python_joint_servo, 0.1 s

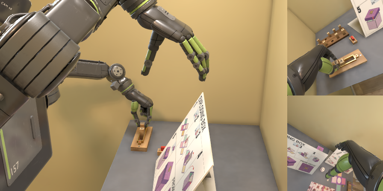R joints 133 3 -84 80 -85 97 -103, 418 81 1259, 0 0 -100, 100 0 0, 96, tips 15 -12 123, 21 106 124, 4 106 125, -13 107 122, -28 104 102. L joints 100 121 -112 91 113 -48 -37, 244 619 860, 2 -14 -99, -100 -5 -1, 4, tips 15 -33 124, 16 -59 125, 7 -45 63, -10 -43 56, -22 -42 50. Torso joints 396. Base. Camera 494 -648 1504, -17 91 -38, 98 18 -2
right.servo_j([2.323, 0.054, -1.464, 1.391, -1.485, 1.700, -1.791])
right.gripper.move(0.096)
right.move_thumb(0.015, -0.012, 0.123)
right.move_index(0.021, 0.106, 0.124)
right.move_middle(0.004, 0.106, 0.125)
right.move_ring(-0.013, 0.107, 0.122)
right.move_little(-0.028, 0.104, 0.102)
left.servo_j([1.753, 2.119, -1.955, 1.593, 1.973, -0.843, -0.640])
left.gripper.move(0.004)
left.move_thumb(0.015, -0.033, 0.124)
left.move_index(0.016, -0.059, 0.125)
left.move_middle(0.007, -0.045, 0.063)
left.move_ring(-0.010, -0.043, 0.056)
left.move_little(-0.022, -0.042, 0.050)
torso.move(0.396)
base.move(0.000, 0.000, 0.000)

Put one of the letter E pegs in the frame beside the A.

left.servo_j([1.759, 2.116, -1.975, 1.591, 1.975, -0.829, -0.647])
left.gripper.move(0.000)
left.move_thumb(0.016, -0.043, 0.121)
left.move_index(0.017, -0.049, 0.122)
left.move_middle(0.007, -0.045, 0.062)
left.move_ring(-0.010, -0.044, 0.056)
left.move_little(-0.021, -0.041, 0.051)
